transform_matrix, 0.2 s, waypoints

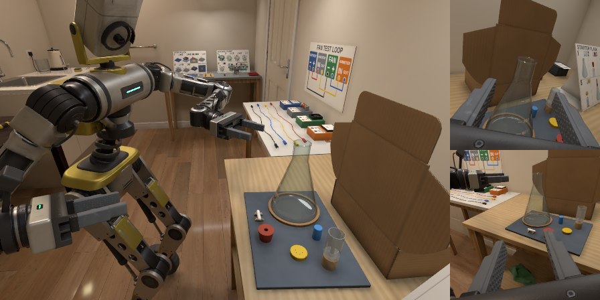R 282 -374 212, 66 73 -15, 75 -64 19, 46. L 493 -21 226, 92 -38 -4, -38 -92 0, 70. Camera 555 -665 489, -20 87 -45, 98 22 -2
right matrix: -0.043 0.747 0.664 0.282 0.238 -0.638 0.733 -0.374 0.970 0.190 -0.150 0.212; gripper: 0.046
left matrix: 0.034 -0.382 0.924 0.493 -0.013 -0.924 -0.382 -0.021 0.999 0.001 -0.036 0.226; gripper: 0.070

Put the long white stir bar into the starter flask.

right matrix: -0.015 0.869 0.495 0.343 0.424 -0.443 0.790 -0.326 0.906 0.222 -0.362 0.187; gripper: 0.013
left matrix: 0.034 -0.383 0.923 0.506 -0.012 -0.924 -0.383 -0.026 0.999 0.002 -0.036 0.216
